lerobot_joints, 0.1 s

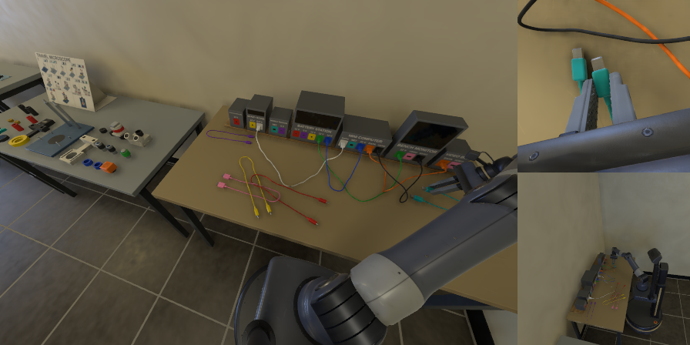R joints 43 67 28 22 105 -130, 539 -338 47, 0 50 -87, 100 -2 -1, 16. Torso joints 414. Base. Camera 12 175 593, 58 19 -79, 31 -95 0
{"j1.pos": 43.1, "j2.pos": 66.8, "j3.pos": 28.0, "j4.pos": 22.1, "j5.pos": 105.2, "j6.pos": -129.9, "grip.pos": 14, "t1.pos": 414.4, "forward.pos": 0.0, "left.pos": 0.0, "turn_left.pos": 0.0}

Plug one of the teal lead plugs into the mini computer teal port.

{"j1.pos": 43.2, "j2.pos": 66.8, "j3.pos": 27.2, "j4.pos": 22.2, "j5.pos": 106.1, "j6.pos": -129.6, "grip.pos": 0, "t1.pos": 414.4, "forward.pos": 0.0, "left.pos": 0.0, "turn_left.pos": 0.0}
